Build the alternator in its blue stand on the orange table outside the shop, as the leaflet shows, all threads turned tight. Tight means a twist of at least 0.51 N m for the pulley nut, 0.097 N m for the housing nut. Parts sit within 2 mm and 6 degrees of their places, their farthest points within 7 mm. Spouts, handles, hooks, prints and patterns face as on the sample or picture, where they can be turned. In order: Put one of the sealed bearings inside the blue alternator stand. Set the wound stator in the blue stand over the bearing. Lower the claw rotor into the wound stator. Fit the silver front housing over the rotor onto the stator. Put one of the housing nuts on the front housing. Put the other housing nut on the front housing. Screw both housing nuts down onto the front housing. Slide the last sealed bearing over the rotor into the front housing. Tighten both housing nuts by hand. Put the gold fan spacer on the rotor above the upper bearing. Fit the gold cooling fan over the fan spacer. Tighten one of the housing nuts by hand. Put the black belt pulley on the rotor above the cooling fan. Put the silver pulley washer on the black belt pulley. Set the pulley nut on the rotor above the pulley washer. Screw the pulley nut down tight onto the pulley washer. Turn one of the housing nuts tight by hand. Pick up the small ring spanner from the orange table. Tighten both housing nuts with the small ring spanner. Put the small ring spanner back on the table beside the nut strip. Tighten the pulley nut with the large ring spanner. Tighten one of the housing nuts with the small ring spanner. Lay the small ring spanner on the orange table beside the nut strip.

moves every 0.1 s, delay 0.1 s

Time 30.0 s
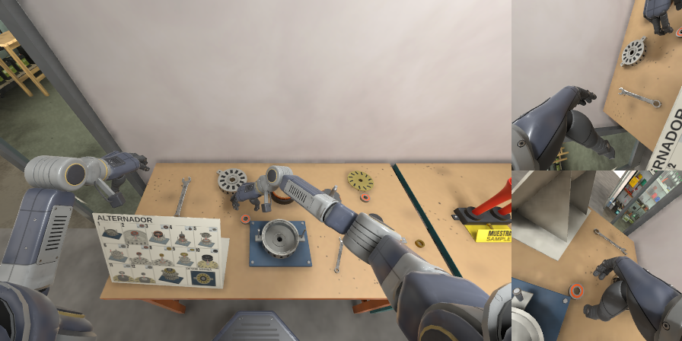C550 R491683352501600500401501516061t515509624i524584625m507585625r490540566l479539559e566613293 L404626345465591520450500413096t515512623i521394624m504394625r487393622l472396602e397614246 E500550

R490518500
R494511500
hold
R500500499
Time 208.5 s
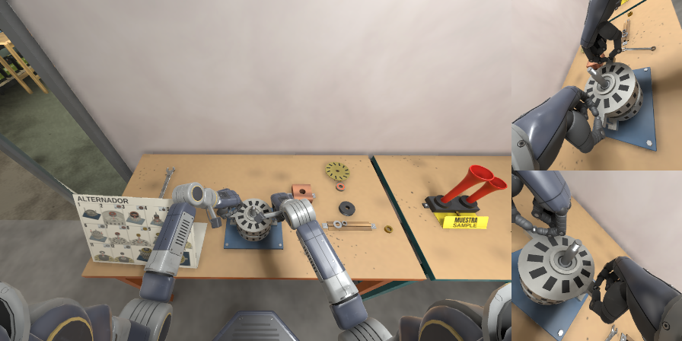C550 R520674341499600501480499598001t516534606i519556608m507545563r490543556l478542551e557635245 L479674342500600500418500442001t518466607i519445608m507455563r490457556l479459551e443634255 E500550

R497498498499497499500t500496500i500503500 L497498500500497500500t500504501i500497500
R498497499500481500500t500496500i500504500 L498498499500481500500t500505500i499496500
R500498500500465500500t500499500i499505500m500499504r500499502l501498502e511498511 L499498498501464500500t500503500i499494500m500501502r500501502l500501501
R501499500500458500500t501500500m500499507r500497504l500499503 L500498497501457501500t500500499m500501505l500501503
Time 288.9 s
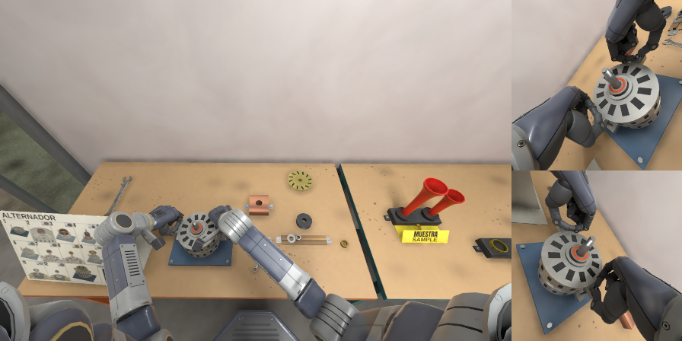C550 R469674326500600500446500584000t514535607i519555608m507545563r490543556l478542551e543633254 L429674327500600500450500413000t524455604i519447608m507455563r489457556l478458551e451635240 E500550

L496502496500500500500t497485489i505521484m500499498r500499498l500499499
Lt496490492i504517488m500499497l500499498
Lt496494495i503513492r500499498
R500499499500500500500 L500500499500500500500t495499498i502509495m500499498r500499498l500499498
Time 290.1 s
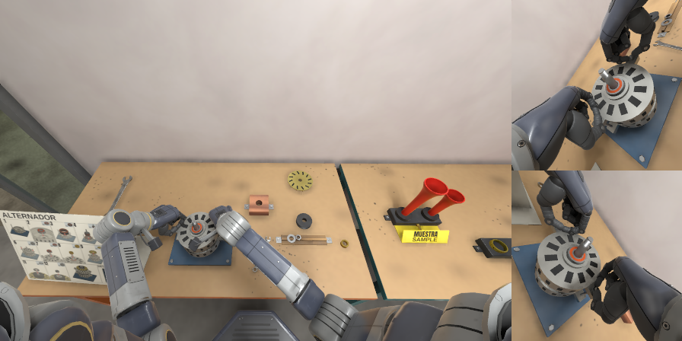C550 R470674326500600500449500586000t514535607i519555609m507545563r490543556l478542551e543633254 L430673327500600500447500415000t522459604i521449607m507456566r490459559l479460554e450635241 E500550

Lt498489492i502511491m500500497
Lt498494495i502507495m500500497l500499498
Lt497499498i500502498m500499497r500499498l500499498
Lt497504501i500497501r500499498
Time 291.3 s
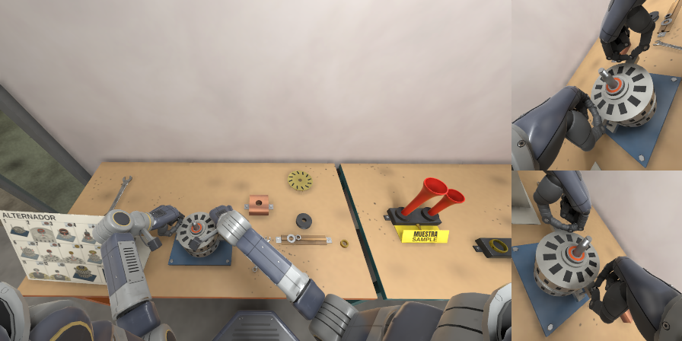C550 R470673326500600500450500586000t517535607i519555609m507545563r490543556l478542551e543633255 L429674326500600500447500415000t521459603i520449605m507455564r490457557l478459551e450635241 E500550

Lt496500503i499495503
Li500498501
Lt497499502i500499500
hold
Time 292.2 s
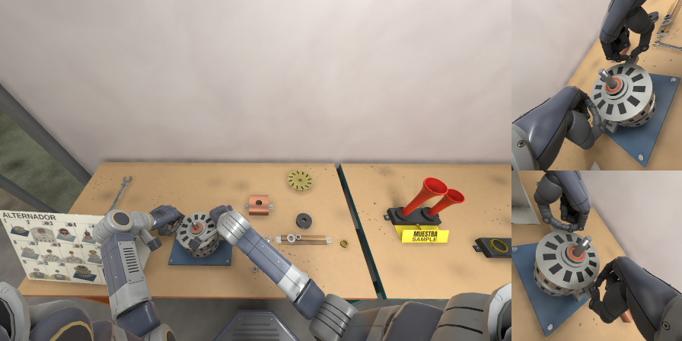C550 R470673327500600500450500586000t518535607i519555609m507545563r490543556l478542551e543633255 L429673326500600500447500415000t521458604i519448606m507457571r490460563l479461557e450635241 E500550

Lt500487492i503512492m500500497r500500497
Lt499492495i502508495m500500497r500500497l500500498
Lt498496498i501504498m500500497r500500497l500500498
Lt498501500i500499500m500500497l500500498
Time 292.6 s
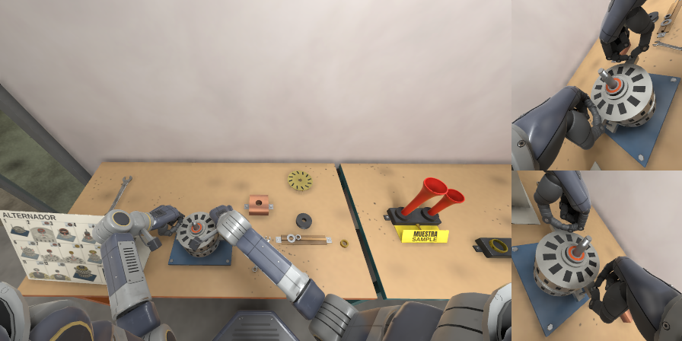C550 R470673327500600500450500586000t518535607i519555609m507545563r490543556l478542551e543633255 L429673326500600500447500415000t521458604i519448606m507456568r490460560l479460554e450635241 E500550

Lt498502500m500500497r500499497l500499498
Ri505480485 Lt499493495i502507495m500499498r500499499l500499499
Lt500485490i503514489r499498500l500499500
Lt501483488i502515488r499498500l500499500
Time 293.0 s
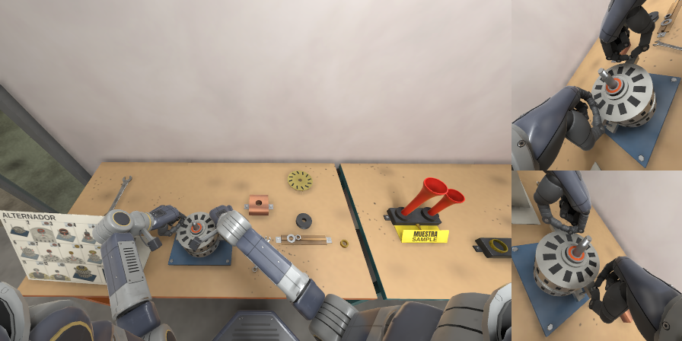C550 R470673326500600500450500586000t518535607i519555609m507545563r490543556l478542551e543633255 L429673326500600500447500415000t521459603i523448605m507456564r490459557l479459552e450635241 E500550

Li500513490m500499499r500499499l500499499
Lt501486491i502512491m500499497r500499498l500499498
Lt500491494i502508494r500499498
Lt499495497i501504497m500499497r500499498l500499498
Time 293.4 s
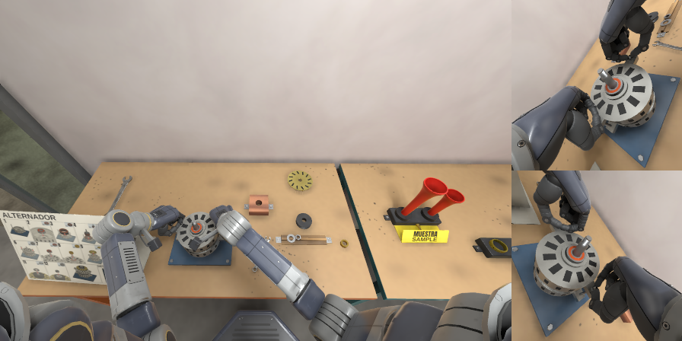C550 R470673327500600500450500586000t518535607i519555609m507545563r490543556l478542551e543633255 L430674326500600500447500415000t520458603i519448605m507455562r490458556l478458551e450635241 E500550

Lt499500500i501500500m500499497r500499498
Lt498504502i500495502r500499498l500499499
Lt498501501i500499501m500501503r500500501l501501502
Lt499492495i501508494m500502505r500501503l501502503
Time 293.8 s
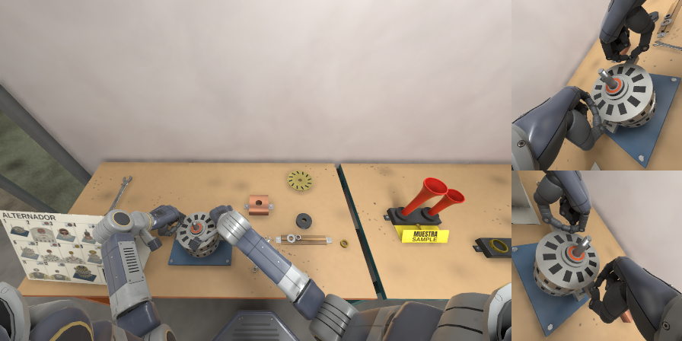C550 R470673326500600500450500586000t518535607i519555609m507545563r490543556l478542551e543633255 L430673326500600500447500415000t520459603i520445606m507454559r490457554l478457549e450635241 E500550

Lt501484489i504517487
Lt501484489i503515489l500500501
Lm500499500r499499499
Lt500488493i503511493m500499497r499499498l500499498
Lt499492495i501507495r500499498
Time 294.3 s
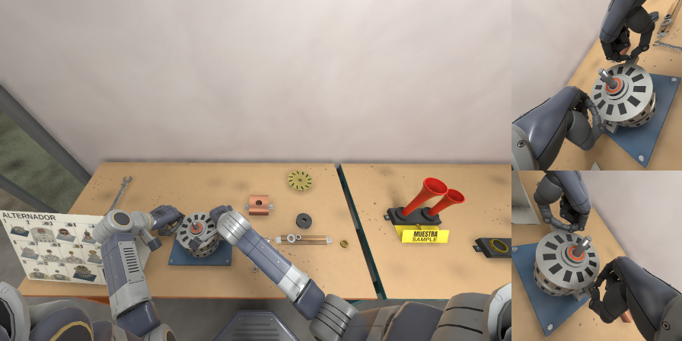C550 R470673326500600500450500586000t518535607i519555609m507545563r490543556l478542551e543633255 L429673326500600500447500415000t521458602i519447605m507455564r490457557l478458552e450635241 E500550

Lt498496498i501503498m500499497r500499498l500499498
Lt498501501i499499501m500499497r500499498l500499498
Lt498494496i498505497m499500500r500499500l501500500
Lt500487491i502512491m500501503r500501501l501501502
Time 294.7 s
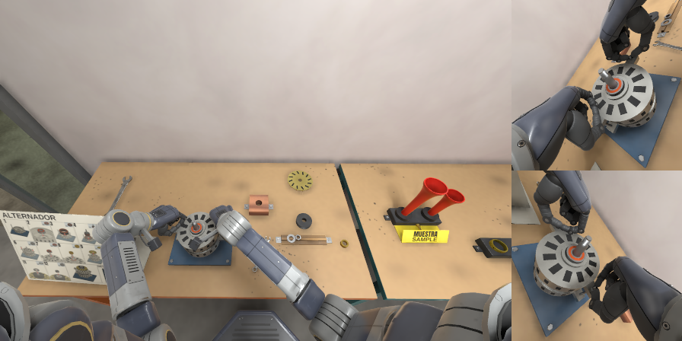C550 R470673326500600500450500586000t518535607i519555609m507545563r490543556l478542551e543633255 L429673326500600500447500415000t521458602i521447605m507454560r490456554l478457549e450635241 E500550

Lt501485489i503514489m500501503
hold
Lt500487490i503512491m500500499r500499499l500500499
Lt500491494i503508495m500499498r500499498l500499498
Lt499496497i502504497m500499497
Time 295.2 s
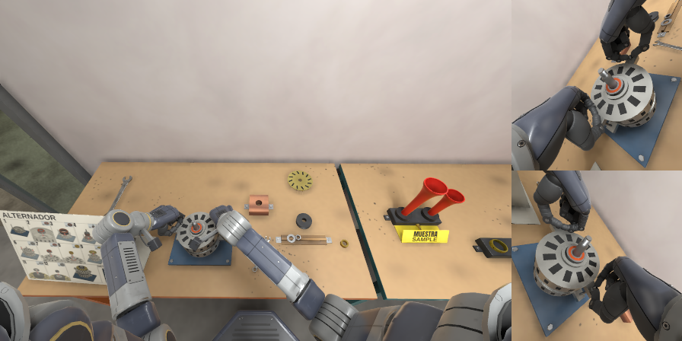C550 R470673326500600500450500586000t518535607i519555609m507545563r490543556l478542551e543633255 L429673326500600500447500415000t521458602i519447605m507455562r490457555l478458550e450635241 E500550

Lt498500500i501500500r499499498l500499498
Lt499493495i502506496m500500501r499500500l500500501
Lt501486489i503513490m500501503r500500502l500501502
Ll501501502
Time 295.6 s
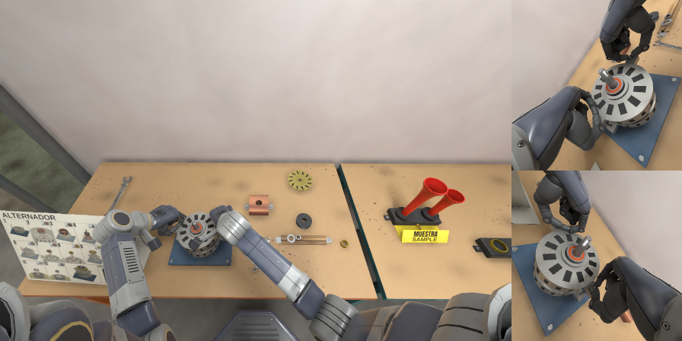C550 R470673326500600500450500586000t518535607i519555609m507545563r490543556l478542551e543633254 L429674326500600500447500415000t521458602i522447604m507454560r490456553l477457548e450635241 E500550

Lt501486490r500500501
Lt500490493i503509494m500499498r500499498l500499499
Lt500494496i502505497l500499498
Lt499498499i501502500m500499497l500499498
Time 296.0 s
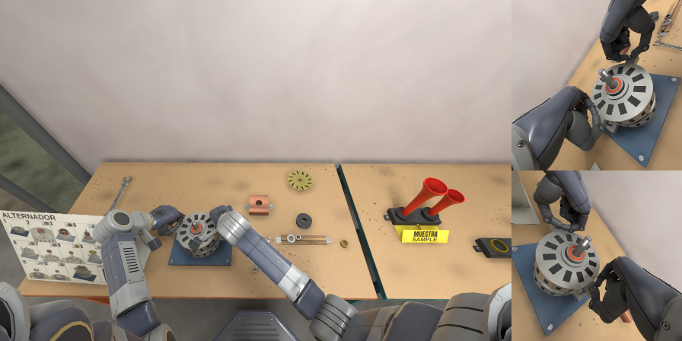C550 R470673326500600500450500586000t518535607i519555609m507545563r490543556l478542551e543633255 L429674326500600500447500415000t520458601i519447604m507455562r490456555l478457550e450635241 E500550

Lt498503501i500497502m500499498r500499498l500499498
Lt498502501i499498502m500500501r499499500l500500501
Lt499494496i501506496m500501504r500501502l501502503
Lt501485490i503515488r500501503
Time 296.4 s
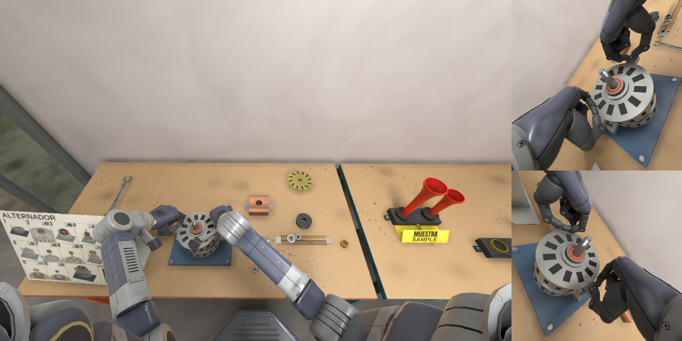C550 R470673326500600500450500586000t518535607i519555609m507545563r490543556l478542551e543633254 L429673327500600500447500415000t520459601i520445606m507454559r490456553l477456548e450635241 E500550

Li502514489
Lt501486491i502513491
Lt500490494i502510495m500499498r500499498l500499499
Lt500494497i502506497l500499498
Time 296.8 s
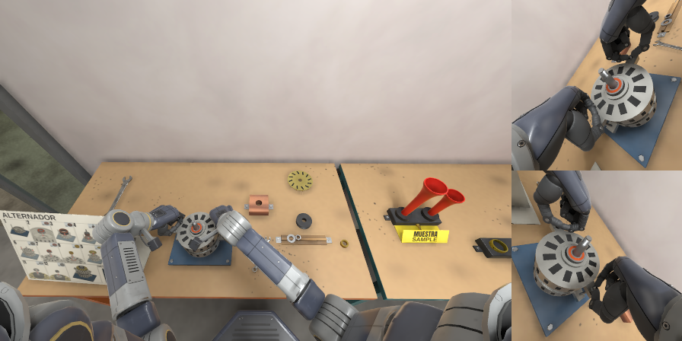C550 R470673326500600500450500586000t518535607i519555609m507545563r490543556l478542551e543633255 L429673326500600500447500415000t520458601i520447604m507455563r490457556l478458551e450635241 E500550

Lt499498499i501502499m500499497
R499500499 L499500499t498503502i499498502r499499498l500499498
Lt497506503i497494504m500500499l500499500
Li498495503m500502503r500501502l501501502
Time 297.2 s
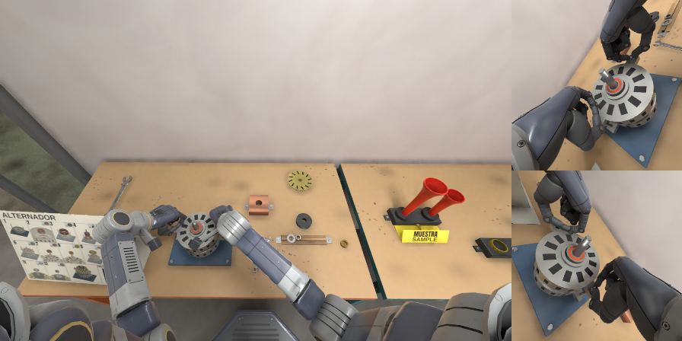C550 R470673326500600500449500586000t518535607i519555609m507545563r490543556l478542551e543633254 L430673326500600500447500415000t520459602i521447605m507453560r490456554l478457549e450635241 E500550

Lt498504503i499498501m500502505r500502504l501502504
Lt499501502i500501500m500502506r500502505l501502504
R500500499500500500500 L500500499t499499501i500502499l501501503
Li500502499m500500503r500500502l501501502
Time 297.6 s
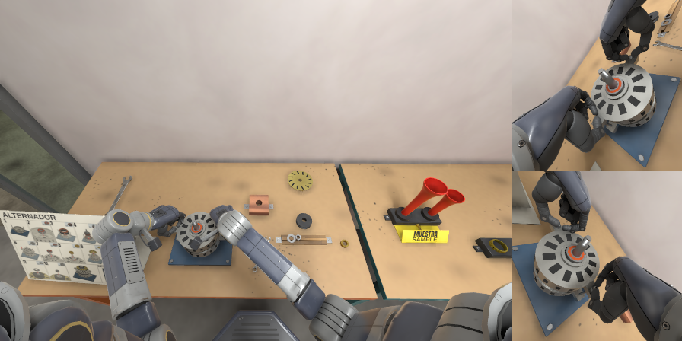C550 R470673327500600500449500586000t518535607i519555609m507545563r490543556l478542551e543633255 L430673326500600500447500415000t519462604i519443607m507456565r490458558l478459552e450635241 E500550

L500500500t499499501i500502500r500500501
Lt499498501l500500501
R499500499t504517489i503486491 Lt499499501m500500501r500500501
R497500498500501500500t501504498i501496498 L499501501t499501501i500498500m500500502r500500502l500500502
R496500497t500499500i500501500 L498501502t499506502i499494501l500500503
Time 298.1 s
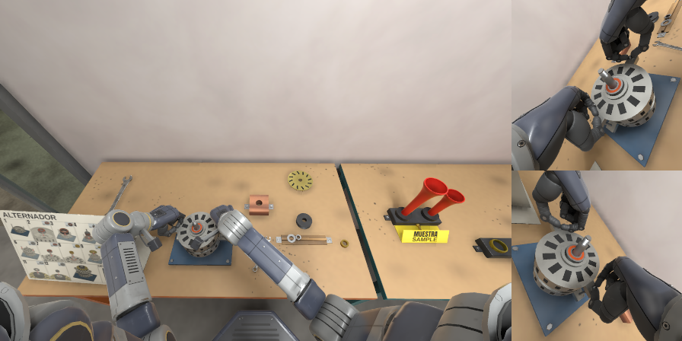C550 R470673327500600500449500586000t519535607i519555609m507545563r490543556l478542551e544633255 L430673326500600500447500415000t519461605i519445607m507456568r490458560l478459554e451635241 E500550

Rt500497500i499503500 L498501502t499508503i499492501m499500506r500500502
Rt500496500i499504500 Lt498507503i499495500r500500502
Rt500495500i499507500m500500501r500499501l500500501 Lt498505501m500501503r500500502l500500502
R501496499t499493499i499509499m500499505r500498503l500498504 Lt498504501m500500501r500500502
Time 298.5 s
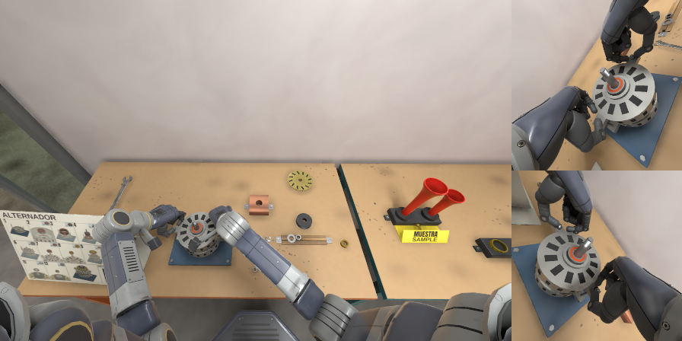C550 R470674326500600500450500586005t518531607i518559609m507545563r490543556l478542551e543633255 L429673327500600500447501415005t518467606i518438608m506456574r490458563l478460557e451635242 E500550

R501487499t499496499m500499506r500497504l500499503
R503480499500501500500m499500506r500498506l500499504 Lr500501501l501501500
R509478498500503501500m499500506r500500504l500500503 Lt500499500r500501501l501501500
R518482497501507502500m500499505r500500503l500500503 L500499499
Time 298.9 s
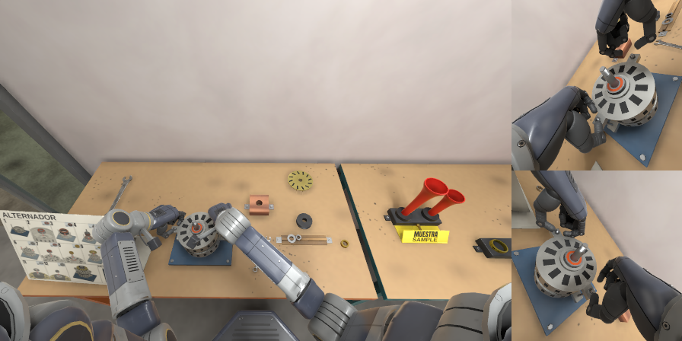C550 R470668326500600500451500587014t518527606i517566608m506544570r490540562l478541555e543633255 L429674327500600500447500415009t517471607i518437608m506456574r490459565l478460559e451635242 E500550

R530487496501512503500r500500502l501498503 L499499498r500501501l501501501
R540491496501516504500r500500502l501499503 L499499498
R545493496501518505500r500500502l501499502 L500499498
R546493496502518505500 L500499499500499500500
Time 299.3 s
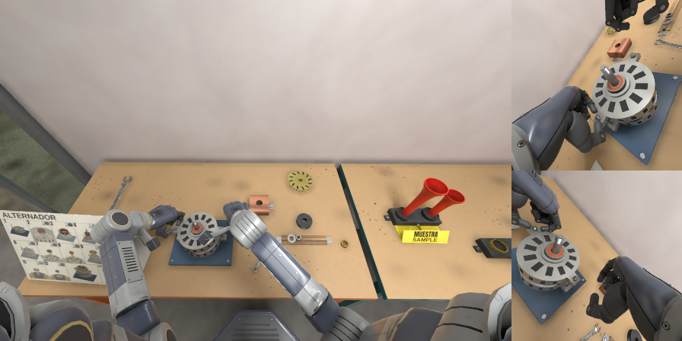C550 R484662325495600502469496595013t517527606i517567608m507543574r490540565l479539559e549634249 L429674327501600500447501415007t517469607i518437608m506456574r490460566l479461560e451635242 E500550

R545493495502518505500r500500501 L500499499500495500500
R544493495501518505500 L499499499500490500500
R544493495501518505500 L499500498500485501500
R544493496501518504500 L499500498500483501500
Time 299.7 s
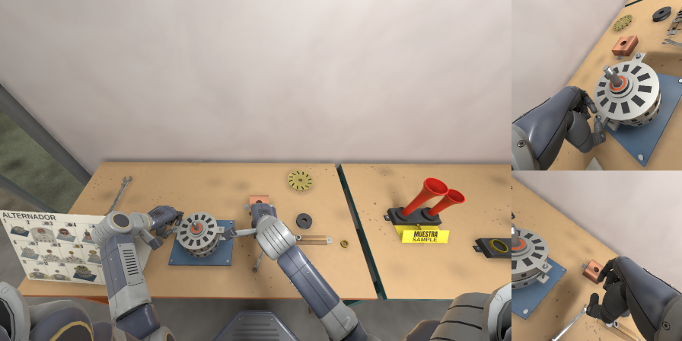C550 R503659323488599507496493600013t517527606i517567608m507543574r490540566l479539560e558635237 L428674326501600500456500410007t517469607i518437608m506456574r490460566l479461560e451635240 E500550

R543493495501517504500 L499499499501482500500
R541494496501516504500 L499499499501483500500
R532495496501513503500 L500499499500487500500
R521496497501509502500 L500499499500492500500
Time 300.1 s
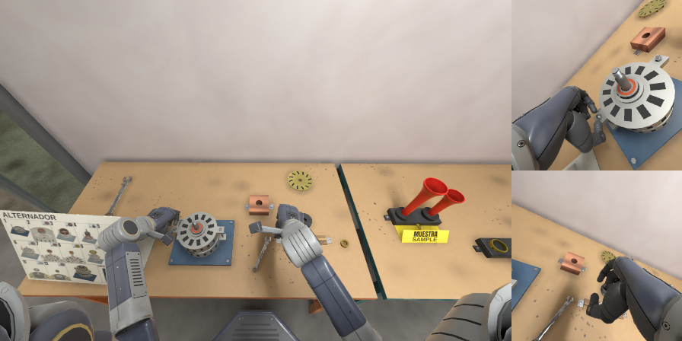C550 R520657322483598512521492597013t517527606i517567608m507543574r490540566l479539560e563633227 L427674326500600500480500402007t517469607i518437608m506456574r490460566l479461560e452634233 E500550

L499500499500496501500
R502500500
hold
hold
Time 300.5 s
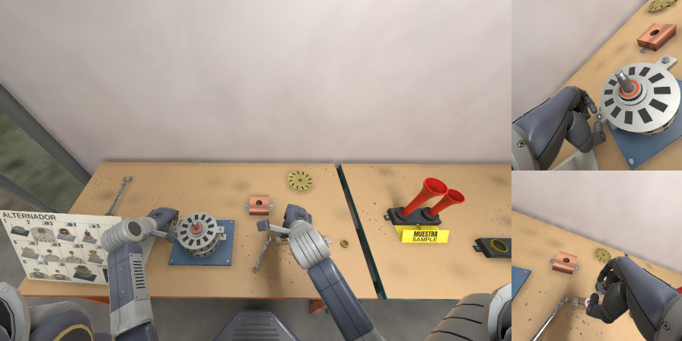C550 R524656322483598513527491596013t517527606i517567608m507543574r490540566l479539560e564632224 L427674326500600500486500401007t517469607i518437608m506456574r490460566l479461560e452634232 E500550

R500499498
hold
L500499498
hold
hold
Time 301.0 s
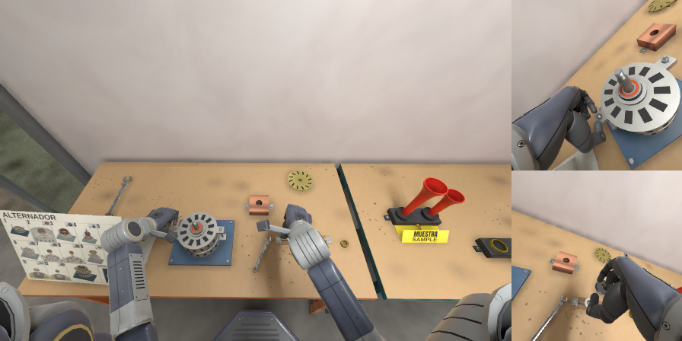C550 R524656322483598513526491596013t517527606i517567608m507543574r490540566l479539560e564632224 L427674326500600500486500401007t517469607i518437608m506456574r490460566l479461560e452634231 E500550

L502500499500504499500t501498500i500502500
L503501500500507499500t501495500i501505500
L502501500500506500500
Li501505500
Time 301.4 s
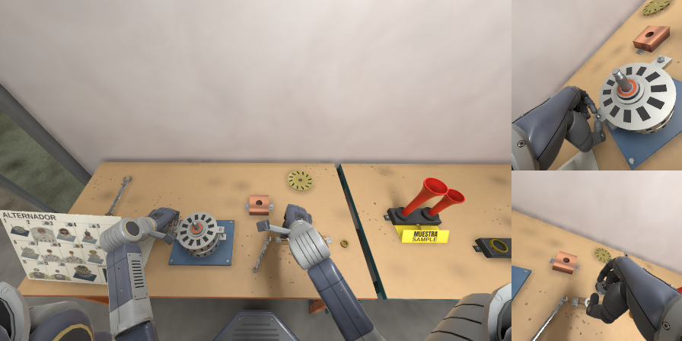C550 R524656322483598513526491596013t517527606i517567608m507543574r490540566l479539560e564632224 L428674326500600500480500402004t518467607i518439608m506456574r490460566l479461560e452634233 E500550

Lt500498500i500505500
Lt500503500i500502500
Lt500499498i500503498m500500499r500500499l500499499
Lm500500498r500500498l500499498
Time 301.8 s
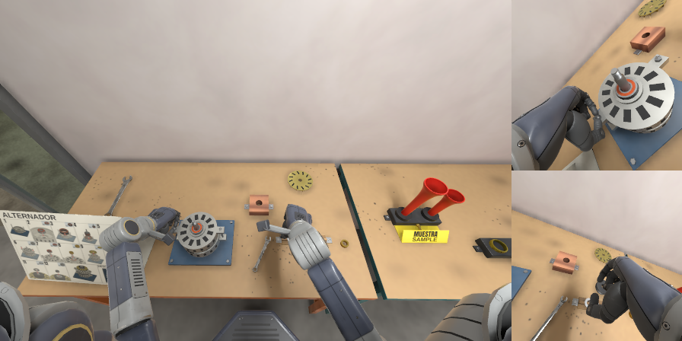C550 R524656322483598513526491596013t517527606i517567608m507543574r490540566l479539560e564632224 L428674326500600500478500402001t518465607i519443609m506456574r490460566l479461560e452634233 E500550

Lt500496498i501505498m500500498
Li501505498m500500498r500499498
Lt500496498i501506497l500500499
Lt500495498m500500498r500499498
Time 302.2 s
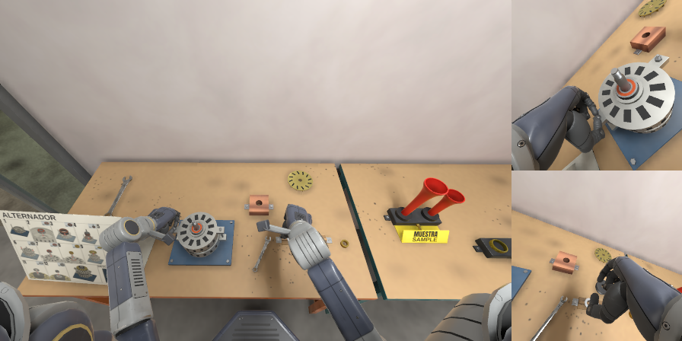C550 R524656322483598513526491596013t517527606i517567608m507543574r490540566l479539560e564632224 L428674326500600500478500402000t518465606i519444608m506456572r490460564l479460558e452634233 E500550

Li501507496l500500499
Lt500494497l500500499
Lt501493497i502508496m500500499r500500499
Li502509495l501500499
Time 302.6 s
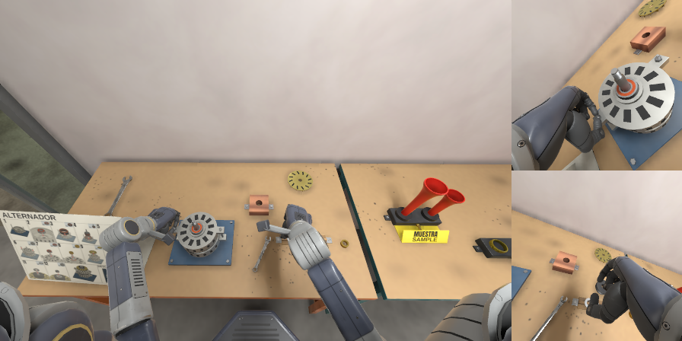C550 R524656322483598513526491596013t517527606i517567608m507543574r490540566l479539560e564632224 L428674326500600500478500402000t518465606i518444608m506456570r490459562l478460556e452634233 E500550

Lt501492496m500500499r500500499
Li501510494
Lt500491496i501511494m500500499r500500499l500499499
hold
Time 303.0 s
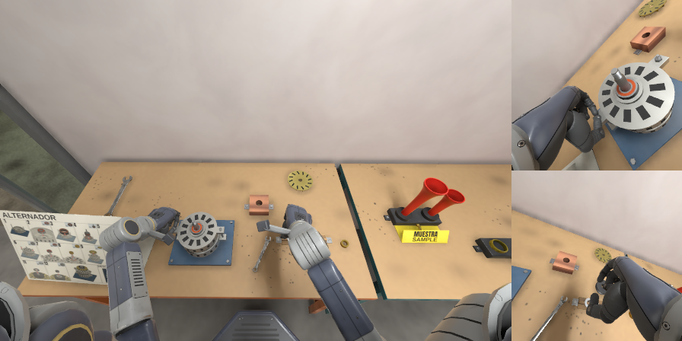C550 R524656322483598513526491596013t517527606i517567608m507543574r490540566l479539560e564632224 L428674326500600500478500402000t518464606i518444608m506456569r490459561l479460556e452634233 E500550

Lt501490495i503512493m500500499
L500500498
Lt501489494i503513492m500500499r500499499l500500499
Lt501488493i503514491
hold
Lt501487492i503515490m500500499r500500499
hold
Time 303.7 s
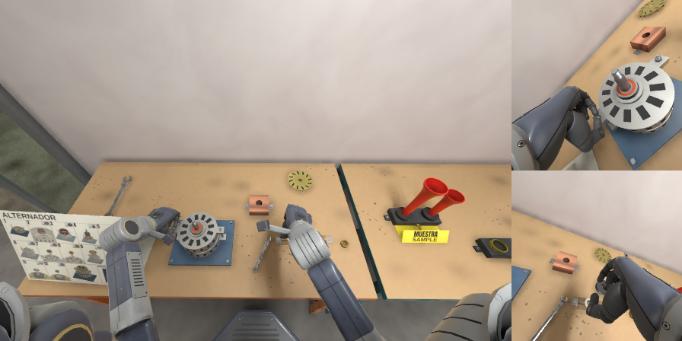C550 R524656322483598513526491596013t517527606i517567608m507543574r490540566l479539560e564632224 L428674326500600500478500402000t518464606i519444608m506456567r490458560l478459554e452634233 E500550

Lt501486492i503516490l500500499
hold
Lt501485491i503517489m500500499r500500499
Lt502484490i504517488
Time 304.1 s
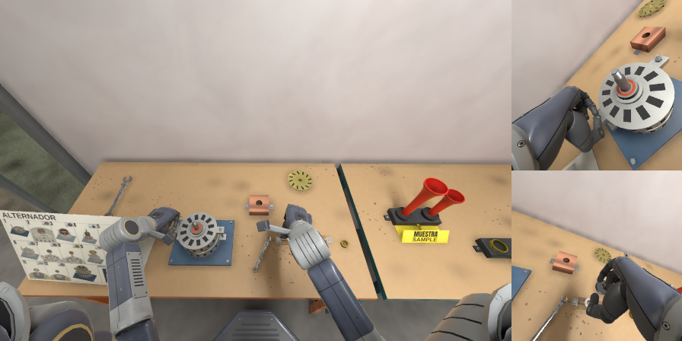C550 R524656322483598513526491596013t517527606i517567608m507543574r490540566l479539560e564632224 L428674326500600500478500402000t518464606i518444609m506456566r490458559l478460553e452634233 E500550

L500500498500501500500
L500500498500511500500t502483489i504518487m500499499
L500500499500520500500
L500500499500516500500t502482489i504519486r499499499l501499499
hold
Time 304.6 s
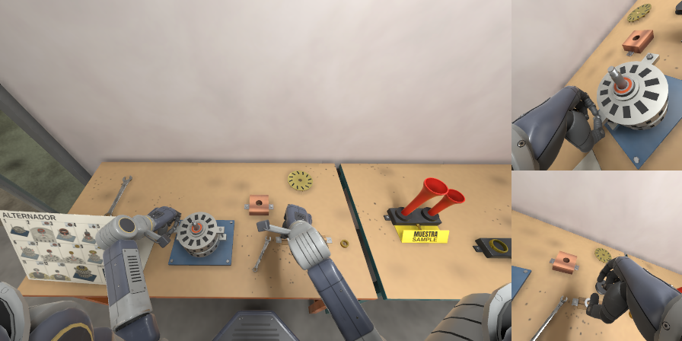C550 R524656322483598513526491596013t517527606i517567608m507543574r490540566l479539560e564632224 L428674326500600500464500407000t519464606i518444609m506455565r490458558l478460553e451635237 E500550

Lt502481488i505520485m500500499
hold
Lt502480487i505521484r500500499l500500499
L500500498500502500500
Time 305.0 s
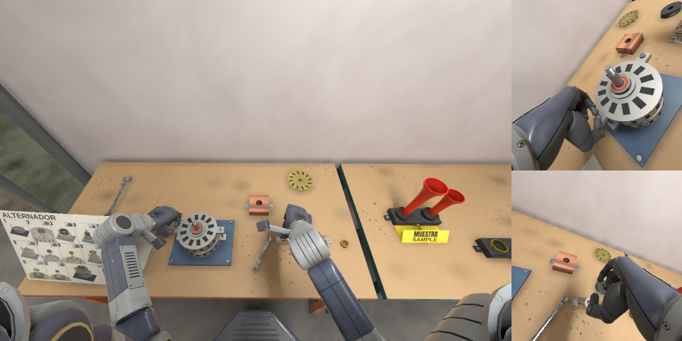C550 R524656322483598513526491596013t517527606i517567608m507543574r490540566l479539560e564632224 L428674326500600500459500409000t518464606i518443609m506455564r490458558l479459552e451635238 E500550

L500500498500512500500t502479486i505522483m500500499
L501500498500520500500
L501500498500516500500
hold
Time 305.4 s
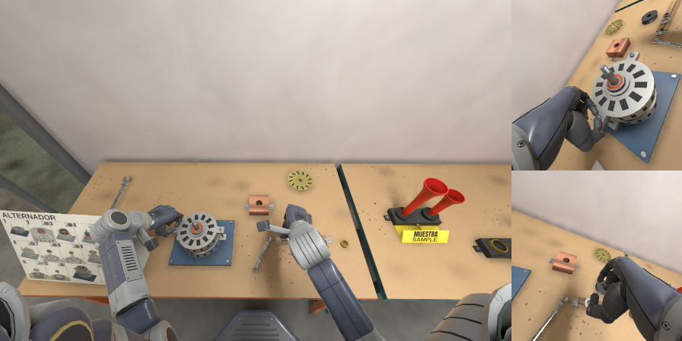C550 R524656322483598513526491596013t517527606i517567608m507543574r490540566l479539560e564632224 L428674326500600500443500418000t519464606i519443609m506455563r490458557l478459551e450635242 E500550

hold
hold
hold
hold
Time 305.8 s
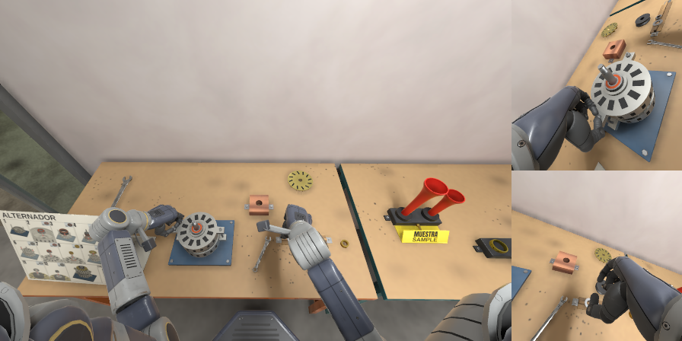C550 R524656322483598513526491596013t517527606i517567608m507543574r490540566l479539560e564632224 L428674326500600500441500419000t519464606i519443609m506455563r490458557l478459551e450635244 E500550

L501501498500516500500
L501501498500530500500
L501501498500523499500
L500501497500509500500
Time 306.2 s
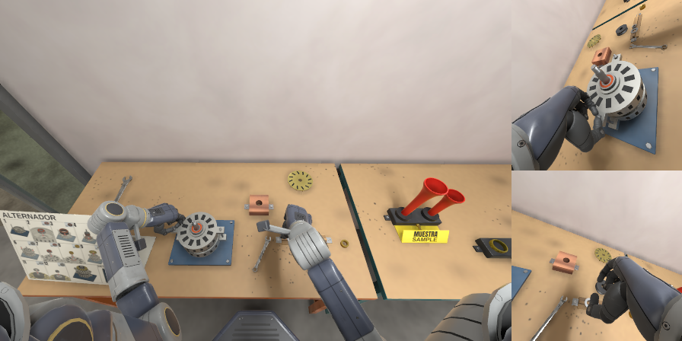C550 R524656322483598513526491596013t517527606i517567608m507543574r490540566l479539560e564632224 L428674327500600500422500437000t519464606i519443609m506455563r490458557l478459551e448634250 E500550

L500501497500502500500
hold
L500499498500500500500
hold
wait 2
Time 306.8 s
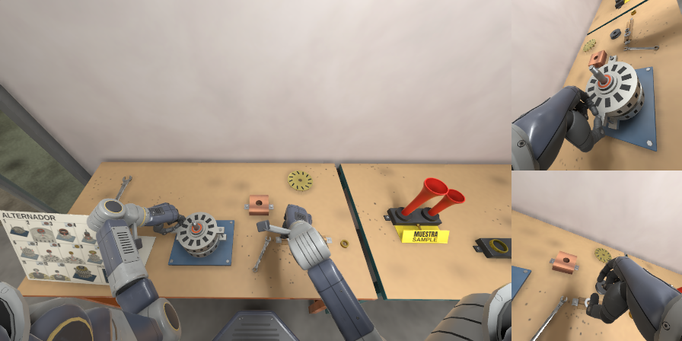C550 R524656322483598513526491596013t517527606i517567608m507543574r490540566l479539560e564632224 L428674326501600500420501440000t519464606i519443609m506455563r490458557l478459551e448634252 E500550

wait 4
Lt502480487r500499499
L500500498t500490494i502512493
L500501497500501500500t500501500i500501500r500501500
Lt500502500i500498500r500501501
Lt500503500i499497500
Lt500505500i499496500
Li500495499m500501503r500500502l500501501
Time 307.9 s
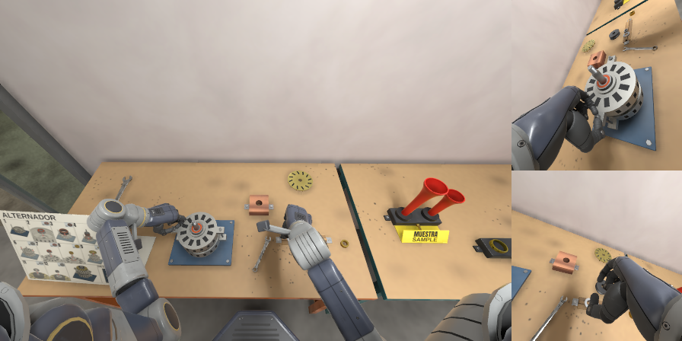C550 R524656322483598513526491596013t517527606i517567608m507543574r490540566l479539560e564632224 L428674326501600500420500441002t518465606i518441609m506455563r490458557l478459551e448634253 E500550

Li500495499m500501507l500501503
L501498500500500501500i500498499m500502507r500501506
Lt499500500m500500506l501501506
Li500501500m500500504r500500504
